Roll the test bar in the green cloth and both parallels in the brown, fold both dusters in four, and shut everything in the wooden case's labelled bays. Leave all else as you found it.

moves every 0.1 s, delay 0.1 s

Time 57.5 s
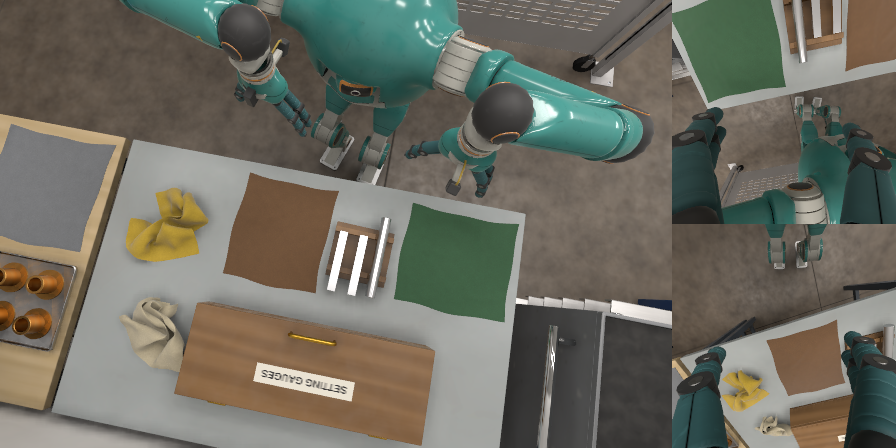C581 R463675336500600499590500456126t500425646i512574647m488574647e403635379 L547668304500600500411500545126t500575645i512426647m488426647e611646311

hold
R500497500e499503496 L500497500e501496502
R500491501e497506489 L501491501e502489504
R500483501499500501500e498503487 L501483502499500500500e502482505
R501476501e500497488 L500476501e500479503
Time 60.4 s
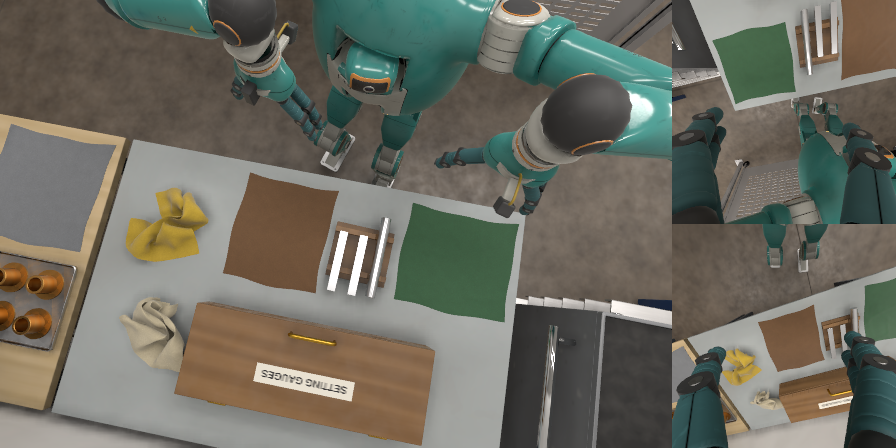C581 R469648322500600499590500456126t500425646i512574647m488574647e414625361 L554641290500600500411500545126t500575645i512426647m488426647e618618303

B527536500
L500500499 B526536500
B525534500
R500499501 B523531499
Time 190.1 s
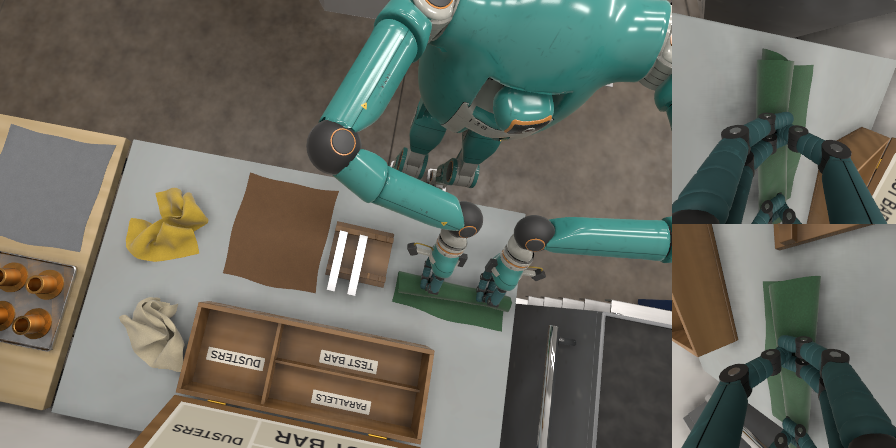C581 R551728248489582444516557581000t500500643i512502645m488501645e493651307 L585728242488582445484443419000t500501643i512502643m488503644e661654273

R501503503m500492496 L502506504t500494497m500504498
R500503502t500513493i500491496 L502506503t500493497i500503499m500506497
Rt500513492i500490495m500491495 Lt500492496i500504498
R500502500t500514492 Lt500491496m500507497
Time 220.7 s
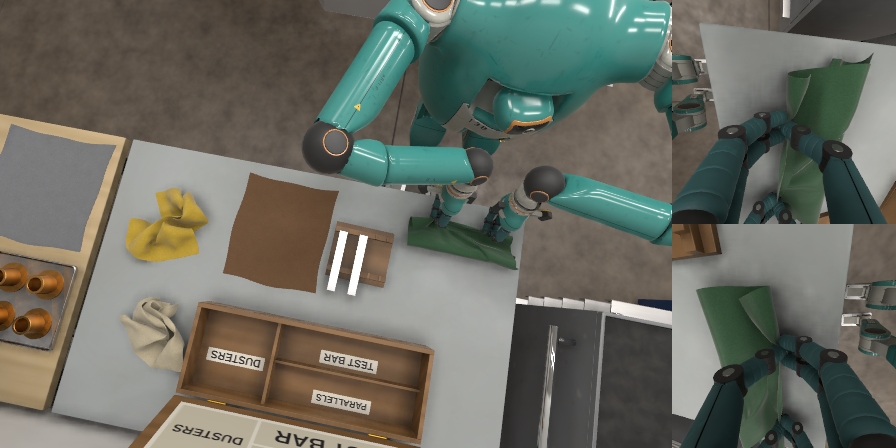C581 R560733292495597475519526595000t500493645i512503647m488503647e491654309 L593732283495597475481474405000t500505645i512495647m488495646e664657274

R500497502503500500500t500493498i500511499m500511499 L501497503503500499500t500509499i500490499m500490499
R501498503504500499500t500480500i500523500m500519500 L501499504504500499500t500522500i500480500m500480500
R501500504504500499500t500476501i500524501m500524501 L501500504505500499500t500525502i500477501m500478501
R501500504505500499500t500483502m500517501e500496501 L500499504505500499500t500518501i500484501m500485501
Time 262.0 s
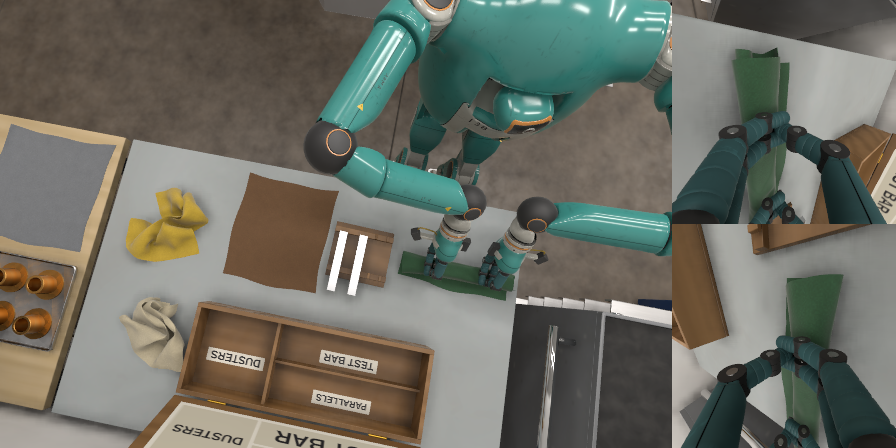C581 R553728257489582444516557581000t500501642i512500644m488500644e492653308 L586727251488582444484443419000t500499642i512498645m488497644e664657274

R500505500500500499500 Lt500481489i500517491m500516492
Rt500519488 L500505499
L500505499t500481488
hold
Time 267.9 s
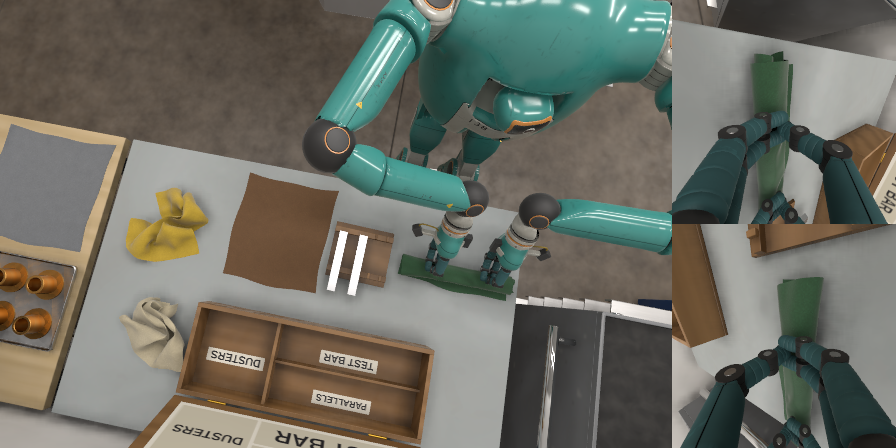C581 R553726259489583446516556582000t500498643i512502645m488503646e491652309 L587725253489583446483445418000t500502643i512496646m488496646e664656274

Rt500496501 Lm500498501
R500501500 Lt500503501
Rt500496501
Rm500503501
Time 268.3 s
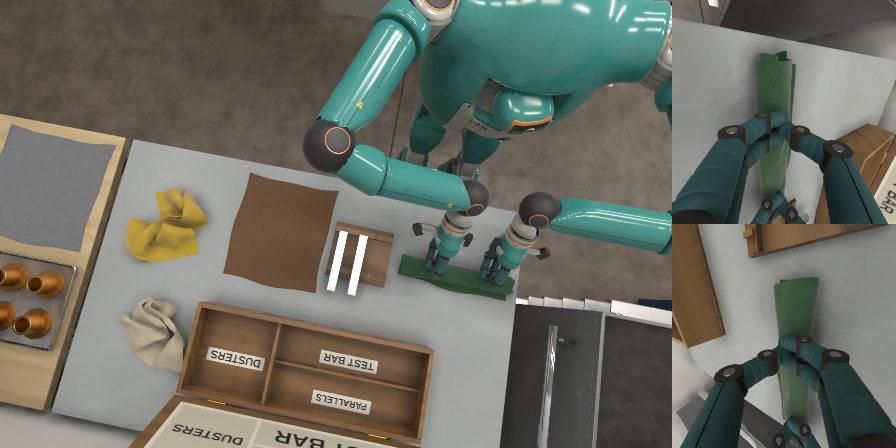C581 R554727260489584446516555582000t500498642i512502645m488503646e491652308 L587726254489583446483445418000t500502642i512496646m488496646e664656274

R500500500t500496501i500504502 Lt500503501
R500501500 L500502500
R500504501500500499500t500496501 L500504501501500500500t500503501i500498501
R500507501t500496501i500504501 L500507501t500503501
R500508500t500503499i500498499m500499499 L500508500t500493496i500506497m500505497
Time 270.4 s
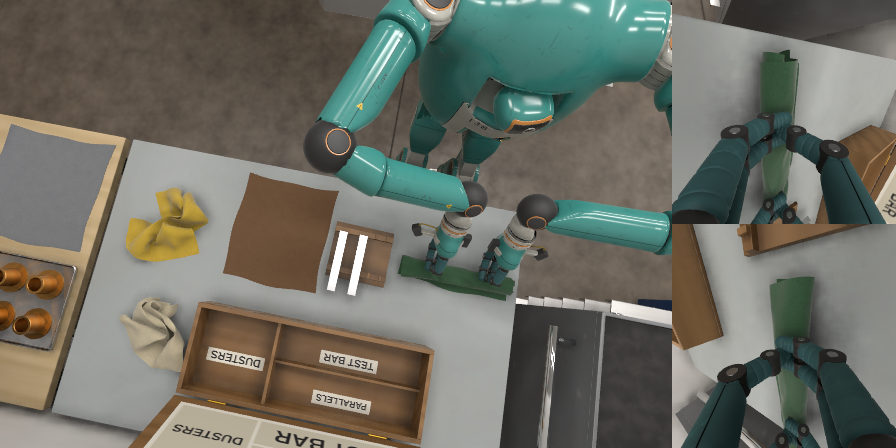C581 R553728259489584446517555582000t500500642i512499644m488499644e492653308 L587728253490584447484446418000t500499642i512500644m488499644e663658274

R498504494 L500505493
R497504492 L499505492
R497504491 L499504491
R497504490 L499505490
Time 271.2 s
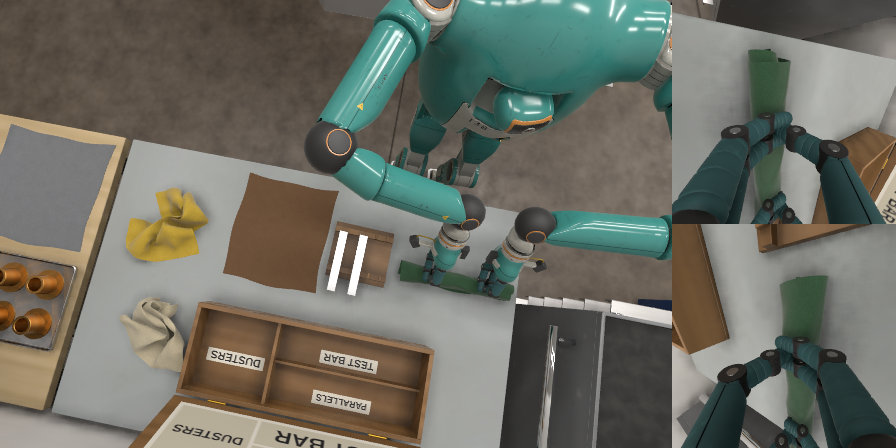C581 R552728253489584447517554582000t500500642i512499644m488499644e492653308 L585727247490584447484446417000t500498642i512501644m488500644e663658274

R498504493 L500504493499500500500
R499503496496500501500 L500504496495500500500
R499503497489500502500 L501503498490500501500
R499503499485500503500 L501503499486500503500
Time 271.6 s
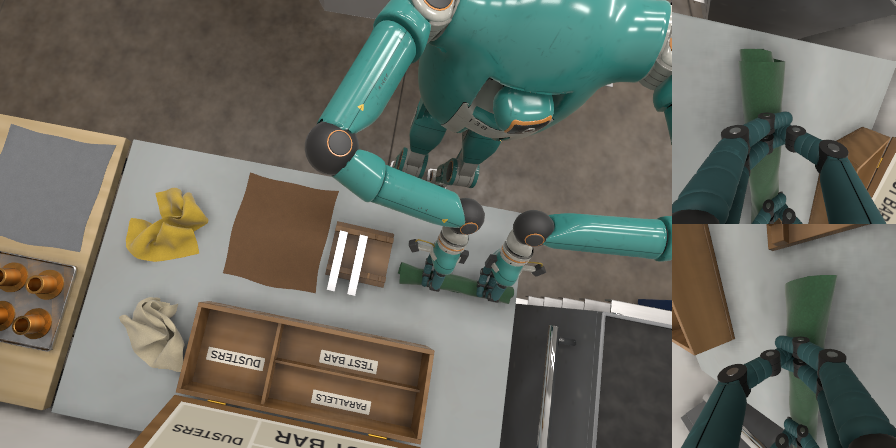C581 R551728250488581443516558580000t500500642i512499644m488499644e492654308 L585727244489581443484442420000t500498642i512501644m488500644e662658274

R499503499484500503500 L501504499484500503500
R500504499484500503500 L500504499484500503500
R499505499484500503500 L500505499484500503500
R499505499486501503500 L500505499486500503500
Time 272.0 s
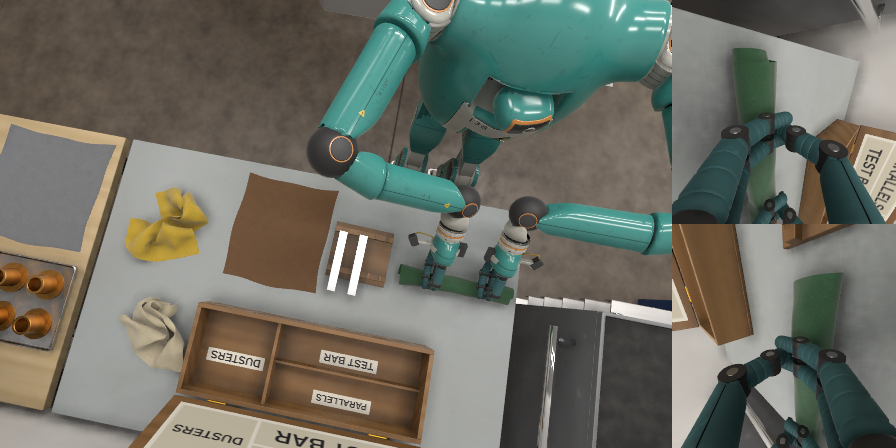C581 R551727249485566426513576564000t500500642i512498644m488498644e493658308 L585727243486566426487425435000t500498642i512501644m488501644e662663274

R499505498490501502500t500520488 L500505497490500502500
R499506495494500501500 L500506495495500500500
R498505493 L499506492498500500500
R498505492i500486492 L499506490
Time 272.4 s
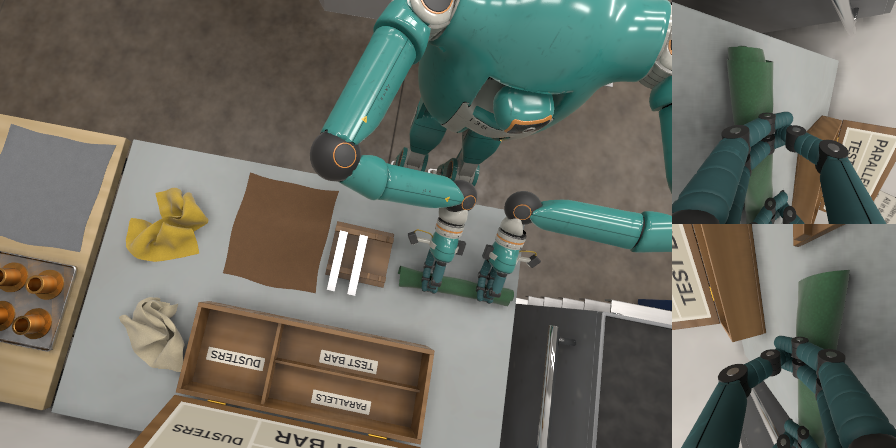C581 R551727248483555418511584553000t500500643i512498644m488498644e494662307 L585726242484556418489417446000t500498642i512502644m488502643e661667274

R498505490 L499505490
R498505490 L499505490500500499500
R498505491 L499505490
R498505491 L499505490
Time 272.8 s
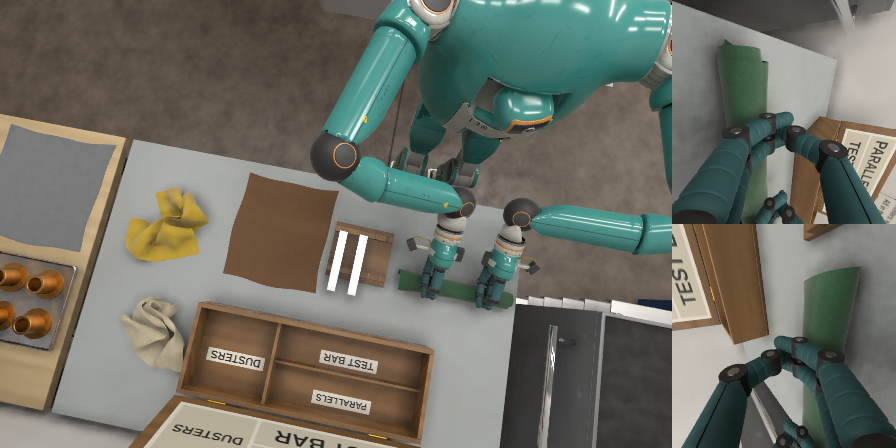C581 R550727244483555418511584554000t500501643i512498644m488498644e494662307 L584726238484555418489417446000t500498642i512502644m488502643e661667274

R498504491 L499505490
R498504491 L499505490
R498504490 L499505490
R498504490 L500505490
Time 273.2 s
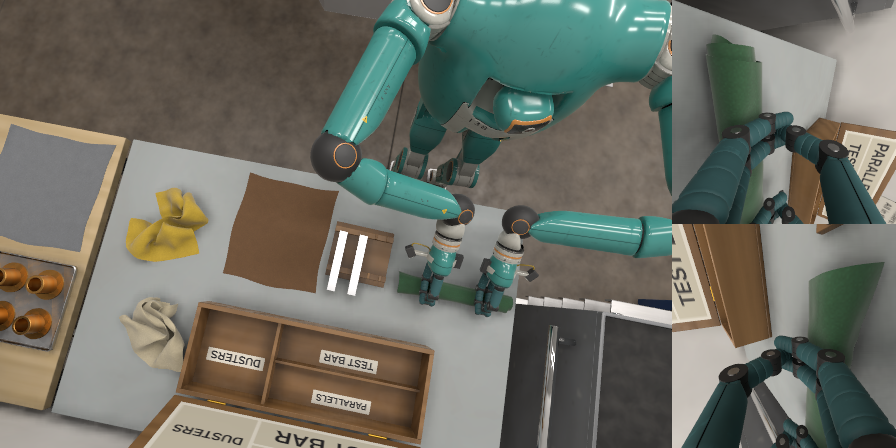C581 R549727240483555418511584554000t500501643i512498644m488498644e494662307 L583726234484555418489417446000t500498642i512502644m488502643e661667274

R498505491 L500505491
R499505491 L500505491
R499505492 L500505492
R499505493 L500505493
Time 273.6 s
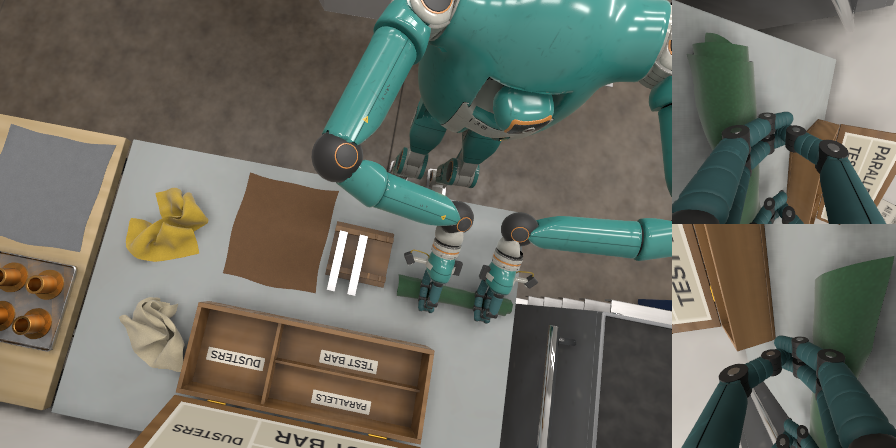C581 R549727236483555418511584554000t500501643i512498644m488498644e495662307 L582726230484555418489417446000t500498642i512502644m488501643e660667274

R499505494 L500505494m500512493
R499505496 L500505495
L501505497
hold
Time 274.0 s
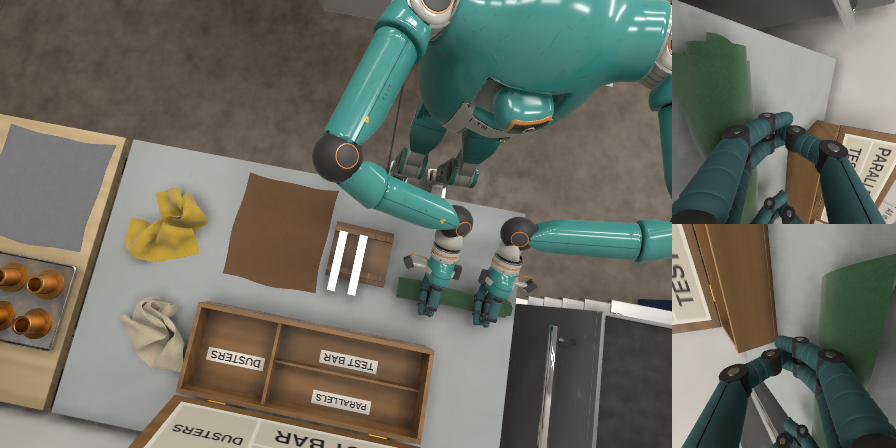C581 R548727234484555418511583554000t500501643i512498644m488498644e495662307 L582726228484556418489417445000t500498642i512501644m488502644e660666274

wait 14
R500502500t500519488m500487492 L502502499499500500500t500482488i500513492
R501498499t500507494i500496496m500497496 L502498499t500493495i500503497m500502498
R501492499500500501500t500485501i500517501m500517501 L502492499t500516502i500486501m500485502
R500487500502500501500t500470503i500530502m500524502 L501487499501500499500t500527503i500472502m500472502
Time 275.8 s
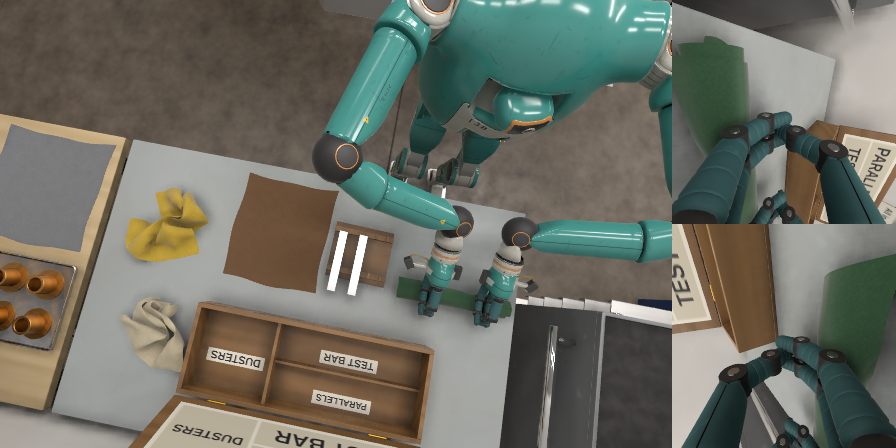C581 R548726234483555418511583554000t500500642i512500645m488501644e495661307 L582725228484556418489417445000t500498642i512499644m488499644e661666274

R500487501505500499500m500529502 L501487501505500499500t500532504i500475502m500475502
R500492502509500498500t500478503i500520502m500521502 L501492502509500498500t500525503i500478502m500478502
R500495503512500498500i500509500 L501495502512500497500
R501496504514500498500 L501496504514500497500
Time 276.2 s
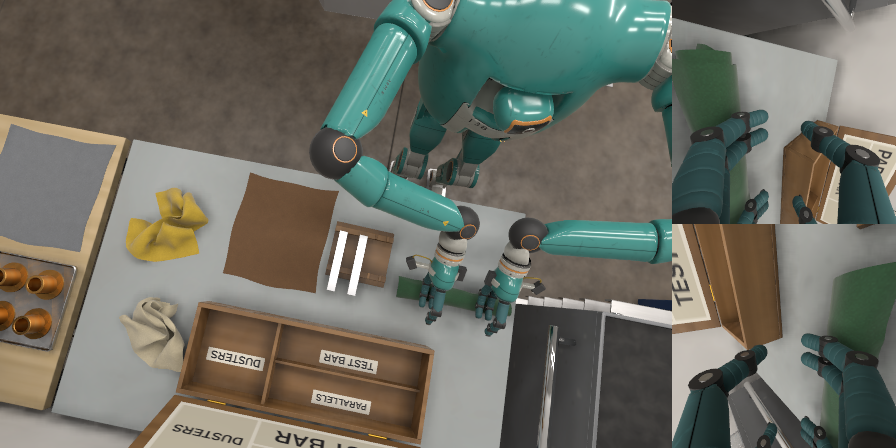C581 R548722235484561423512579560037t500473645i512527647m488527646e494656307 L582721229485561422488421440036t500528645i512475646m488475646e662662274

R501497506515500497500 L501497506515500497500e499484499
R502498508515500497500 L502498507515500497500
R501499507515500497500 L502498506515500497500
R502499506515499497500 L501499506515500497500
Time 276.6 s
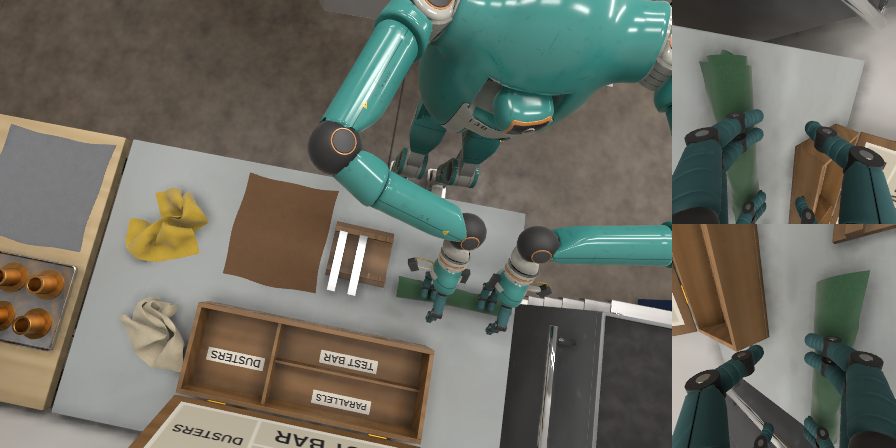C581 R549720237487577437515564575045t500468646i512531647m488531647e494650307 L583719231488577437484436425046t500532646i512470646m488469647e662655273

R501500505515500497500 L501500505515499497500
R501501505515500497500 L501501505515500497500
R501502505515500497500 L501502504514500497500
R501503505515500497500 L501503504514500497500
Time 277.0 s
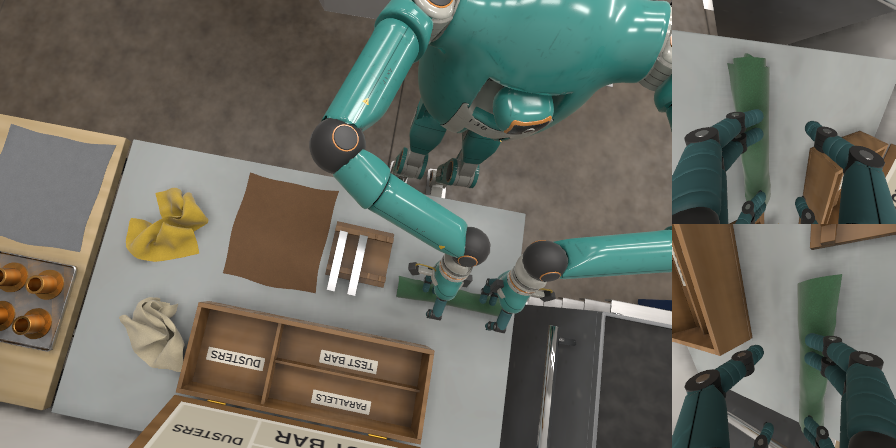C581 R550720241491590458518543589045t500468646i512531647m488531647e495648307 L584719235492590458482457412046t500532646i512469646m488469647e660653273

R501504504515500497500 L501504504515500497500
R500505504515500498500 L501505504515500497500
R500506504515500498500 L501506503515499497500
R501505503514500497500 L501506503514499497500
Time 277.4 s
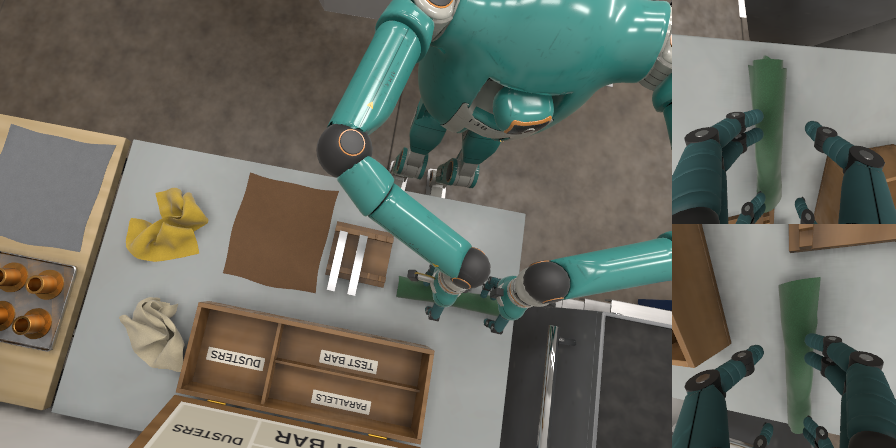C581 R550722243495598479519522596045t500468646i512531647m488531647e498649305 L584721237496598479480478404046t500532646i512469646m488469647e657653273

R501506503512500497500 L501506503512500498500
R501506502511500498500 L500507503510500498500
R501506501508500499500e510504496 L500506501508500498500
R500505501505500499500e507502498 L500505500506500499500
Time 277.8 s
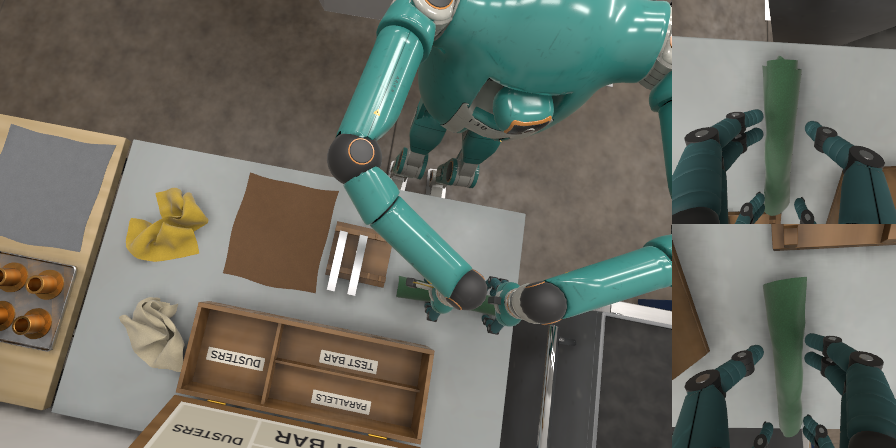C581 R551724244499600496519504598045t500468646i512531647m488531647e502652303 L584724239499600496480496402046t500532646i512469646m488469647e652656273

Re503501499 L501503500
R499502500501500500500
hold
R500500500
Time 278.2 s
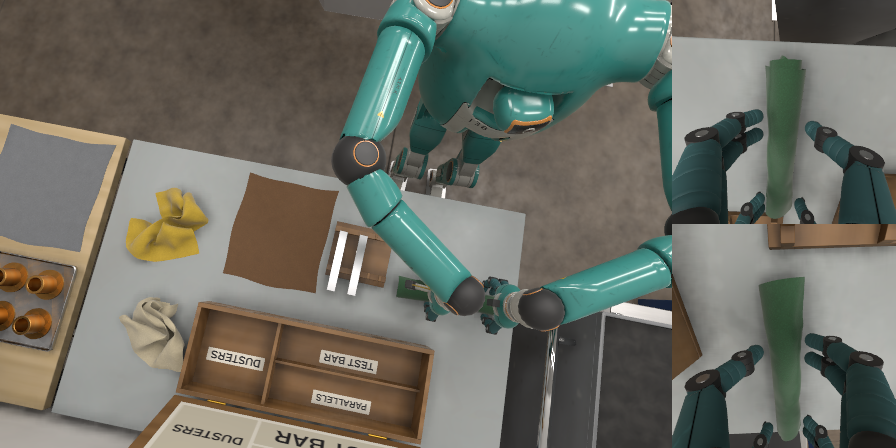C581 R550725245500600500519500598045t500468646i512531647m488531647e504653302 L584725239500600500480500402046t500532646i512469646m488469647e650657273

hold
R500501497 L498501498
R499502495 L497502496
R499505495 L498504495
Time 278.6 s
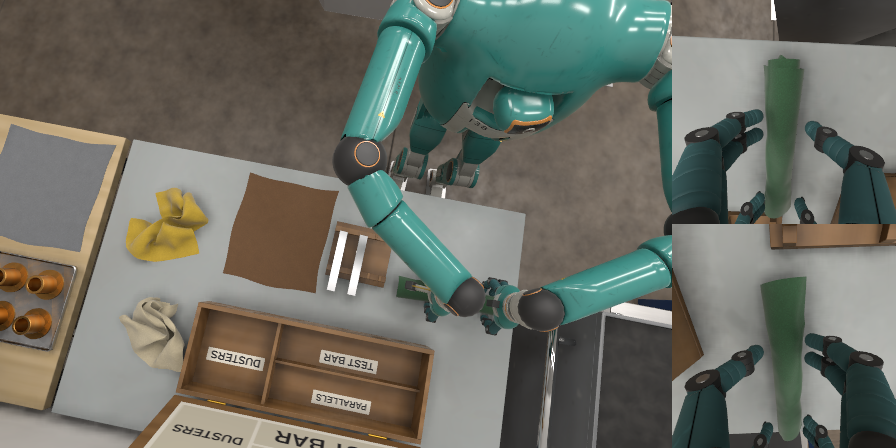C581 R550725244500600500519500598045t500468646i512531647m488531647e504653302 L584725238500600500480499402046t500532646i512469646m488469647e650657273

R499506495 L499506495
R500506497 L500507497
R500505498 L500506499
R500505500 L500505500
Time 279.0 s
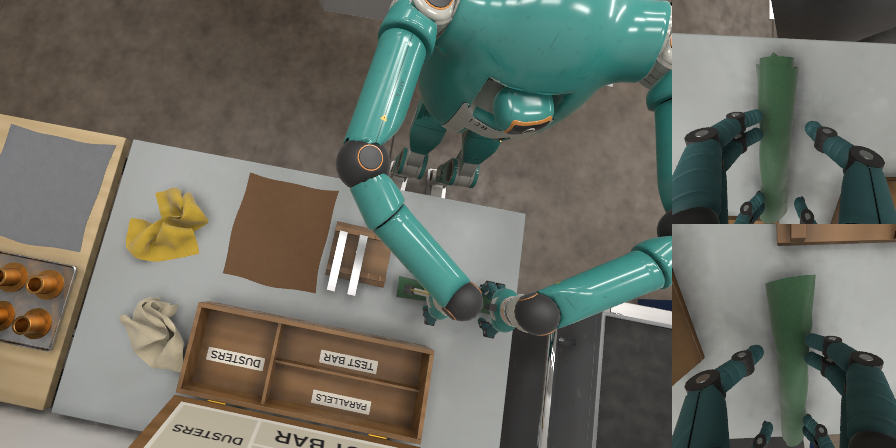C581 R550728242500600500519500598045t500468646i512531647m488531647e506655301 L584727236500600500480500402046t500532646i512469646m488469647e648658273

R500505501 L500504501
R500505502 L500504502
R500505502 L500505502
R500505501 L501506501
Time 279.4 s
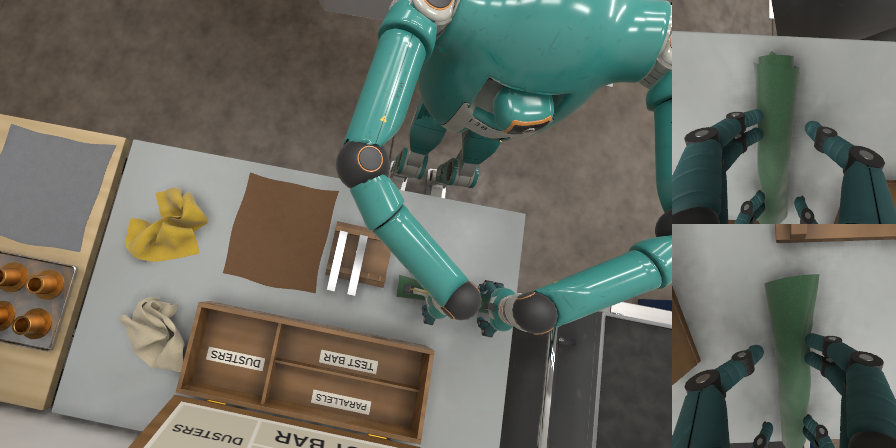C581 R550730243499600500519500598045t500468646i512531647m488531647e506656301 L584729237500600499480499402046t500532646i512469646m488469647e648659273

R500505500 L500505500
R500505499 L500505499
R500505499 L500505499
R500505498 L500505498
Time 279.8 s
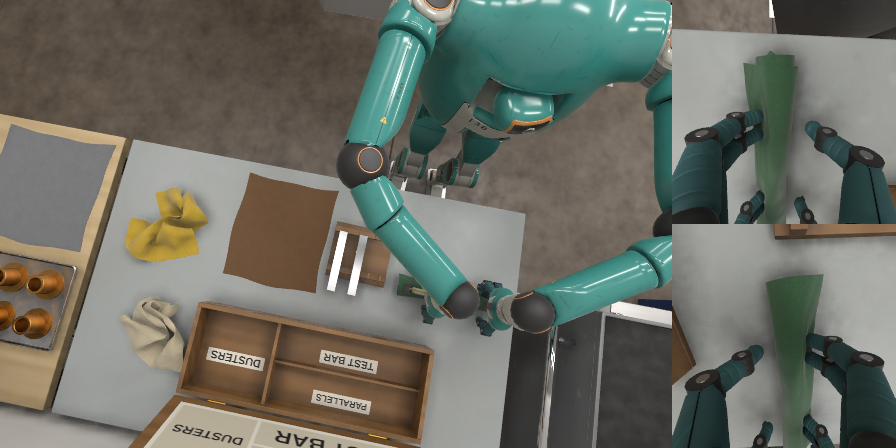C581 R550732243500600500519500598046t500468646i512532647m488531647e506657301 L584731237500600500480500402046t500532646i512469646m488469647e648661273

R499505497 L499504497
R499504497 L499503497
R499502497 L500502497
R499502497i500498500m500499500 L500502497m500501500
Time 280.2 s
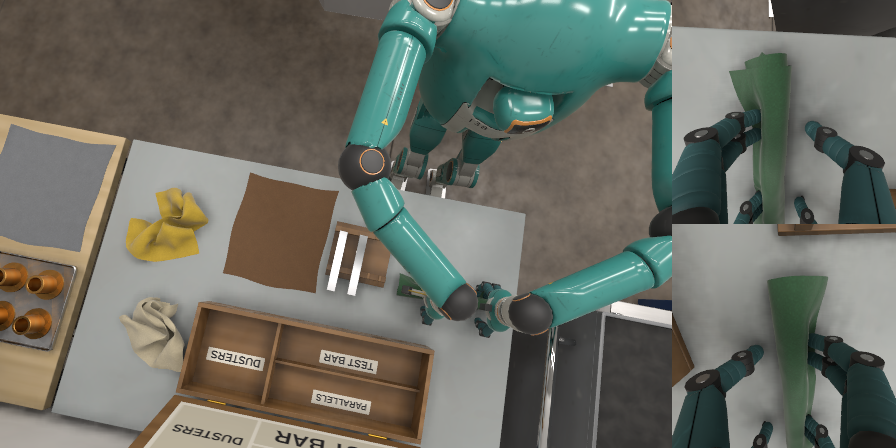C581 R550733242500600500519500598046t500468646i512532647m488532647e507658301 L583732236500600500480500402047t500532646i512469647m488468647e647662273

R499501497 L500501497
R500501498
hold
hold
R500501500500500499500t500505500i500495500m500495500 L499502500t500496500i500504500m500505500
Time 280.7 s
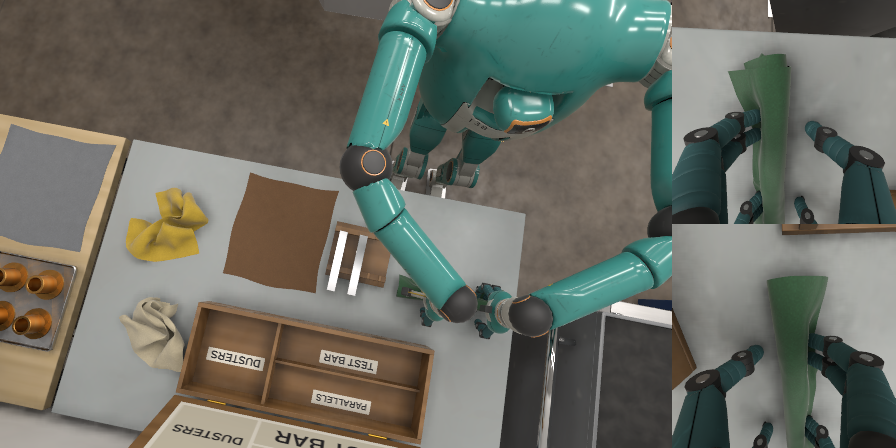C581 R550733241500600500519500598046t500468646i512531647m488532647e508658301 L583732235500600500480500402047t500532646i512469647m488468647e646662273

R500502501t500506500 L500503501t500495500i500505500
R500502502t500506500i500495500m500495500 L500503502t500495500m500505500
R500502503t500506500i500495500m500495500 L501502502t500495500i500505500m500505500
R500502502t500506500i500495500m500495500 L501502502t500495500i500505500m500505500
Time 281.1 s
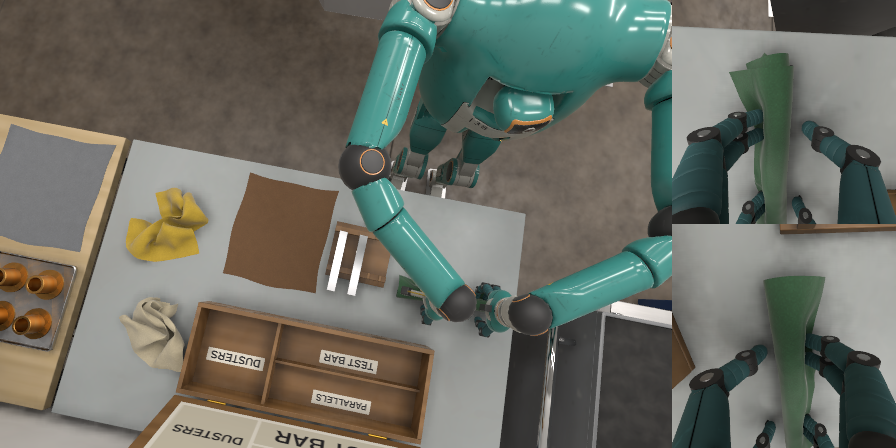C581 R550733242500600500519500598038t500473646i512528647m488528647e507659301 L583732236500600500480500402039t500528646i512472647m488472646e647662273

R500502502t500506500i500495500m500495500 L500502502t500495500i500505500
Rt500506500i500495500m500495500 L500502501t500495500i500505500m500504500
R500502501t500506500i500495500m500495500 Lt500495500i500505500m500504500
Rt500506500i500495500m500494500 Lt500495500i500505500m500504500
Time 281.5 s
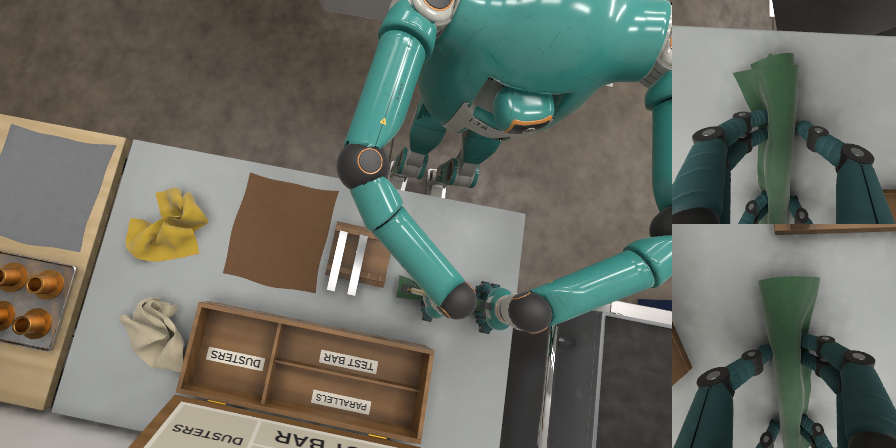C581 R550733243500600500519500598027t500480646i512523647m488524647e506658301 L583733237500600500480500402029t500522646i512477646m488476646e647662273

Rt500507500i500494500 Lt500495500i500505500m500504500
Rt500502499m500493499 Lt500494500
Rt500505498i500497499m500496499 Lt500498499i500501499m500505500
Rt500515494i500489496m500488496 Li500501499
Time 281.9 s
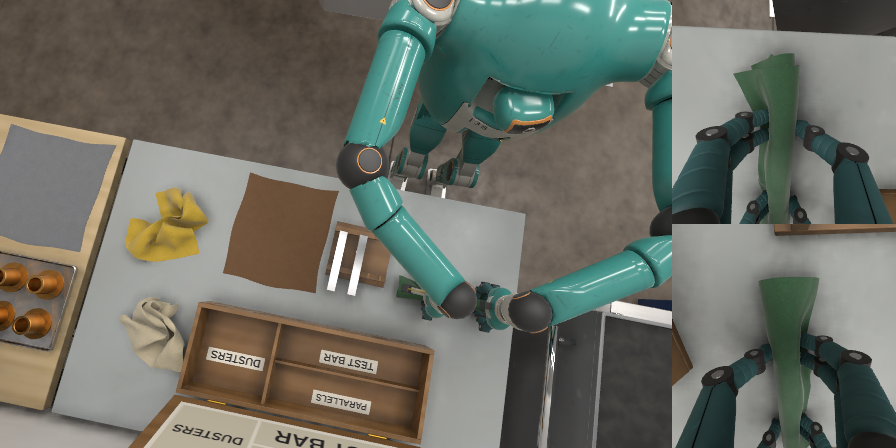C581 R550733243500600500520500598025t500481647i512523648m488523648e506658301 L583732237500600500480500402025t500520647i512478647m488478647e647662273

Rt500525489i500482493m500481493 Lt500497499m500501500
Rt500531485i500476491m500476491 Lt500487496i500509498m500508498
Rm500476491 Lt500477491i500517495m500515495
Rt500530485 Lt500471485i500523492m500521492
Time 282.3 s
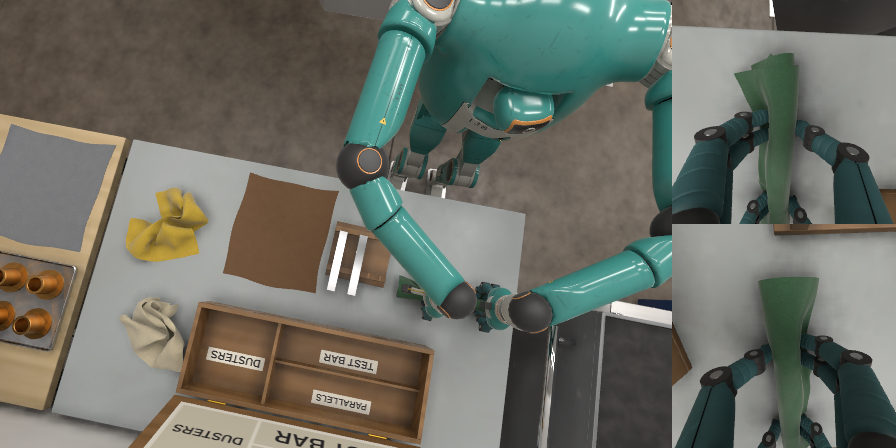C581 R550733243500600500520500598024t500482646i512522647m488522647e506658301 L583732237500600500480500402025t500519646i512477647m488478647e647662273

hold
hold
Ri500476491 Lt500472486
hold
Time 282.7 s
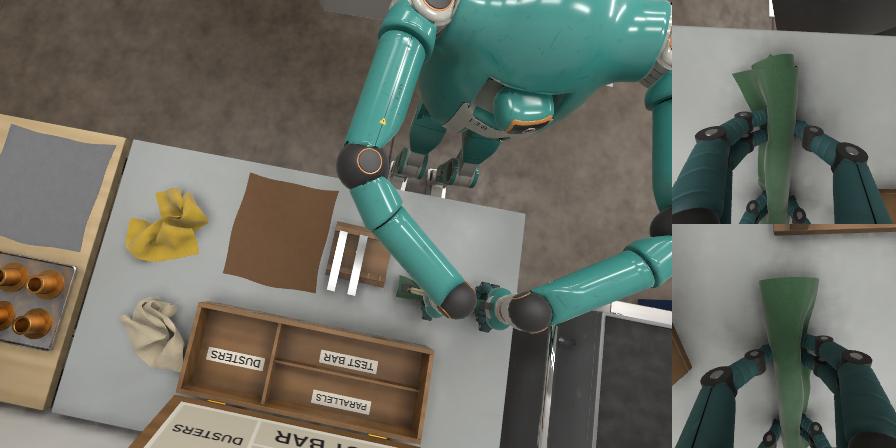C581 R550733243500600500520500598023t500482646i512522647m488522647e506658301 L583733237500600500480500402023t500518645i512477647m488477646e647662273

hold
hold
hold
hold
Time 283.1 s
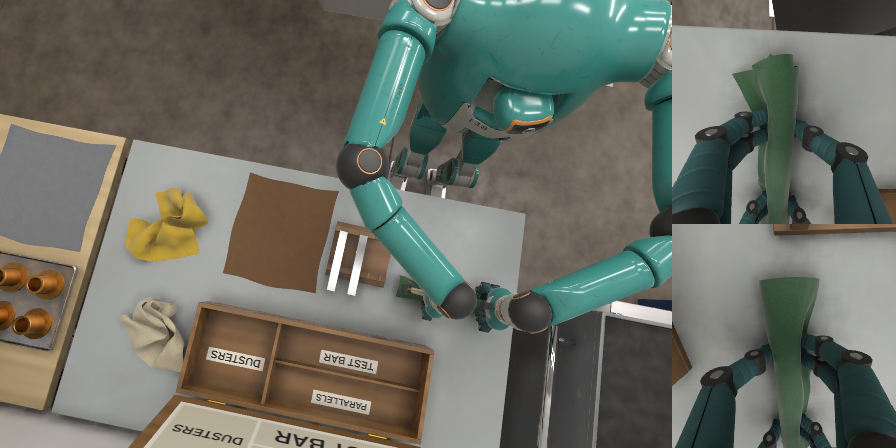C581 R550733243500600500520500598023t500482646i512522647m488522647e506658301 L583733237500600500480500402023t500518646i512477647m488477646e647662273

hold
hold
hold
hold
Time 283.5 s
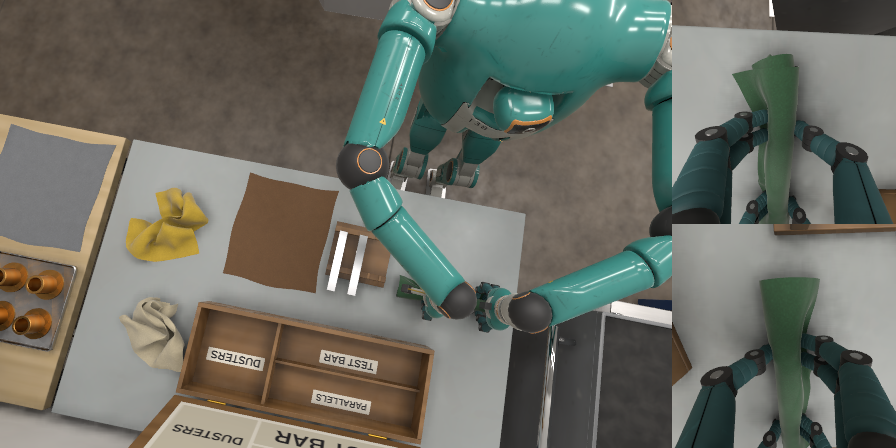C581 R550733243500600500520500598023t500482646i512522647m488522647e506658301 L583733237500600500480500402023t500518646i512477647m488477646e647662273

hold
hold
hold
hold
